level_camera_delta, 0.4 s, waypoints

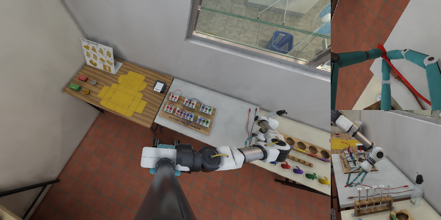R 728 1078 38, -26 73 -63, 28 68 67, 6, tips 0 -14 200, 6 4 200, -6 4 200. Base. Camera 1158, -1 93 36, 100 1 0

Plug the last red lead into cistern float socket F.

R523378579529490488494t500507498i496493497m503497499 B500500500
